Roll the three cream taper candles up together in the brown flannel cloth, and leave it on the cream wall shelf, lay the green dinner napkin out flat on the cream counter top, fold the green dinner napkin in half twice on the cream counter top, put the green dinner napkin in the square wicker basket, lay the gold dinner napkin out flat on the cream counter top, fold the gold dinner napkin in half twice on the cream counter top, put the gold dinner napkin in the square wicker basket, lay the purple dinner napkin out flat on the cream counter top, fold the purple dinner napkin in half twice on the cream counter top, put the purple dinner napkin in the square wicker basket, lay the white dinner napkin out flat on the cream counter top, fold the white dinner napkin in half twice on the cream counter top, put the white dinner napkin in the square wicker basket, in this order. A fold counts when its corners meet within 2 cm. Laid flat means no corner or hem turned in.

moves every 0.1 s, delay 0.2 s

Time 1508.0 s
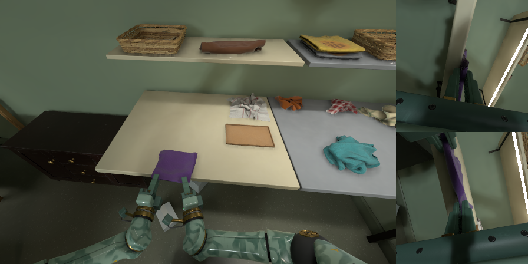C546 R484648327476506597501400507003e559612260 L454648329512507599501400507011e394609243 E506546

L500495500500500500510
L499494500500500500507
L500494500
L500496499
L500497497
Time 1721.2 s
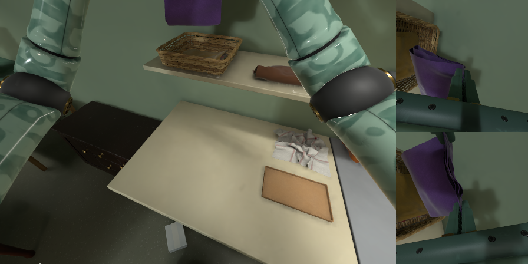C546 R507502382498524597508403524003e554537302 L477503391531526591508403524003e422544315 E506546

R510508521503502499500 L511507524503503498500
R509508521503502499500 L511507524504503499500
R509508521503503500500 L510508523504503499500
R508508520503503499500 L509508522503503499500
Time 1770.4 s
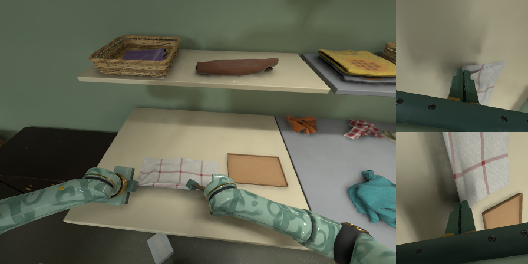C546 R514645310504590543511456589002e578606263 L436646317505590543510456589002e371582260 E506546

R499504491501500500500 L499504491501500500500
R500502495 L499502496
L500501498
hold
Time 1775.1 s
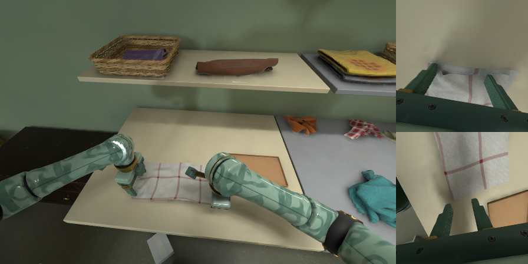C546 R513633305502598521511479597036e575604269 L437650323500600500514500599093e383587276 E506546

L499502503
L499502503500499500504
L499502503
L500502502501499500500
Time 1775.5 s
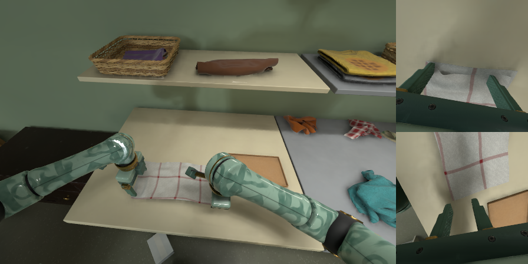C546 R513633305502598521511479597036e575604269 L437650324500600500512500599102e383587277 E506546

hold
L500502501
hold
hold
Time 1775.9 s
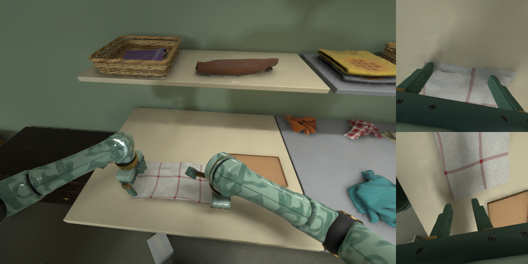C546 R513633305502598521511479597036e575604269 L437650325500600500511500599102e384587277 E506546

R500501507498500500500e502494507
R501503515495500500500e502488514
R501506525493500501500e497490514
R500507532492500501500e490493512
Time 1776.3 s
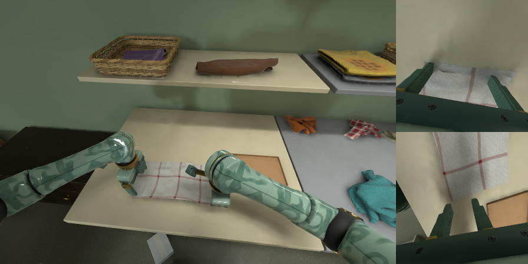C546 R513633307502598519511481598036e575603270 L437650325500600500511500599102e384587277 E506546

R500508536492500501500e484494512
R500509537493500501500
R500511532494500501500
R501511525495500501500
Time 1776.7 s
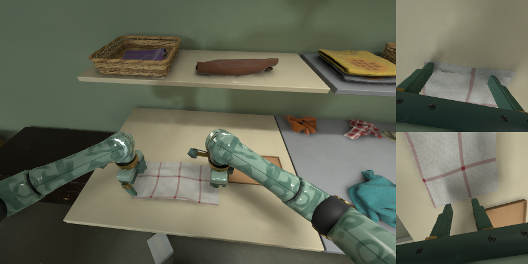C546 R514636321501600506512493599036e571599276 L437650325500600500511500599102e384587277 E506546

R501514517
R501518510
R500518506500499500500
R500517504
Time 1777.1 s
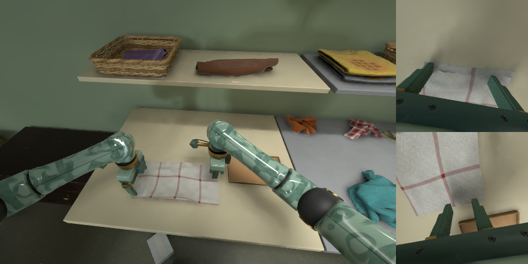C546 R514642330500600500512500599036e565596280 L437650325500600500511500599102e384587277 E506546

R500512502
R500508500
R500505500
R499503500
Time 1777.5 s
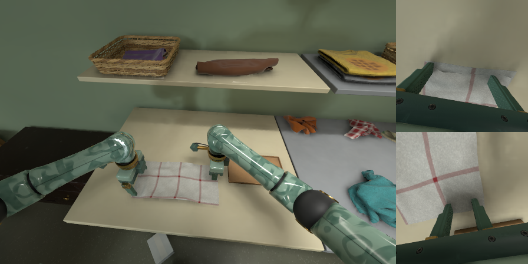C546 R514649332500600499511501599036e563598279 L437650325500600500511500599102e384587277 E506546

hold
hold
L499502500500499500500
L498502500500498500500
L497502501501497500500
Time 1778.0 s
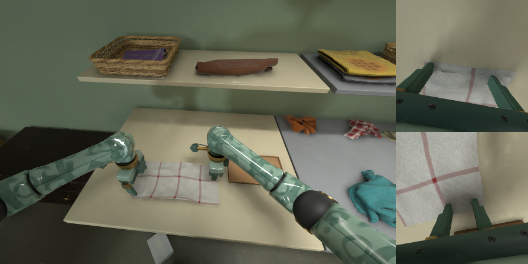C546 R514649332500600500511500599036e563598279 L437650325500600500511500599102e384587277 E506546

L497502501501497500500
L497502501500497501500
L497502501500497501503
L497502500501497500500
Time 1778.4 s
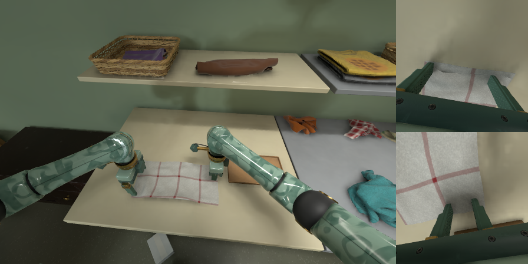C546 R514649332500600500511500599036e563598279 L436650325501600500508500600102e383587277 E506546

L497502500
L497502500500498500497
hold
hold
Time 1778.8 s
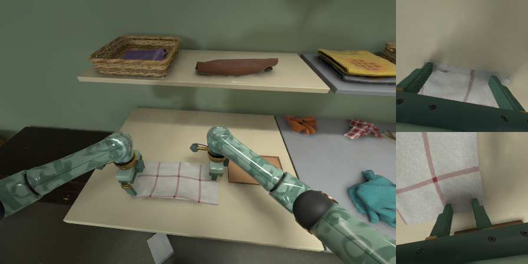C546 R514649332500600500511500599036e563598279 L435650325500600500504500600105e383586277 E506546

hold
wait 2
R500499500 L499498500501500500503
R500495500 L499494500
R500489500 L500488500e499498500
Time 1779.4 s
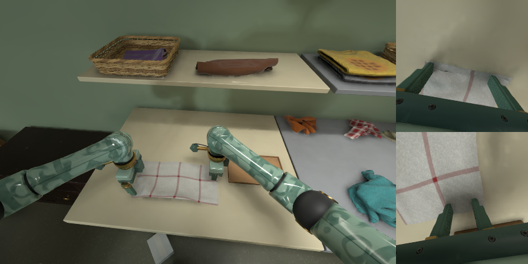C546 R514649332500600500511500599036e563598279 L435650325500600500503500600102e383586277 E506546

R500484498501501500505 L501484500500501501494
R498481494501503500500 L503482501500504501500
R495481490501506500507 L506480504500508500496
R492480485502508500500 L509479508500511500500
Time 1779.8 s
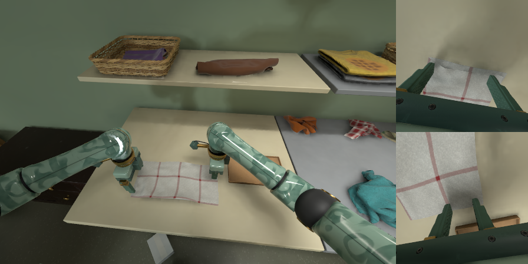C546 R514644331500600501512499599041e564597279 L435644325500600500505500600099e382585277 E506546

R490480481503509500505 L511479509500513500495
R491484483502508500500e500501499 L511483508500512500500
R493488488501507500500 L508488506500510500500
R496494493 L504494503500506500500
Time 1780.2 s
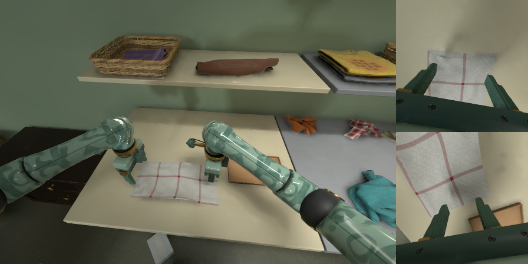C546 R510636325500600505524495597050e566597279 L439636328500600500521500598090e384583281 E506546

hold
hold
hold
hold
R497499498501505500500 L502500501500505500497
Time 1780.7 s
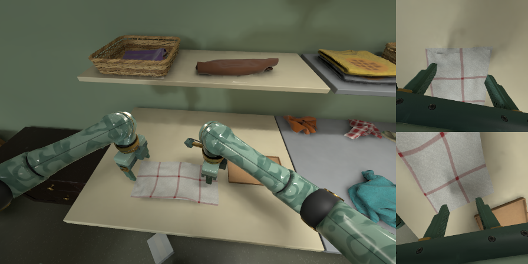C546 R509633322500600505528495596050e566597279 L441633330500600500528500596090e385582284 E506546

R495499496502510501504 L505500502500510500496
R491500493502513501500 L510500504500513500500
R487500491502515501500 L513499506500515500500
R484499489502517501500 L516499508500517500500
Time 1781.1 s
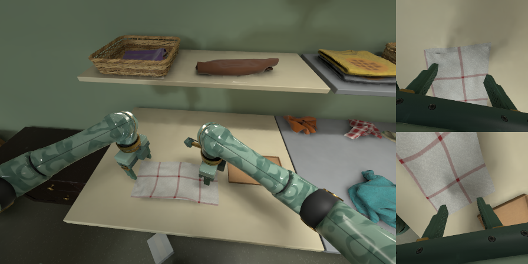C546 R507633321500600507538494592054e565597279 L443634330500600500538500593086e386582285 E506546

R483499488503518502504 L518499508500518500496
R482500488503519502500e488505497 L519500508501519500500
R481500489502519502500e485504497 L520499508501519500500
R483499491502518502500e486502498 L518499507500518500500
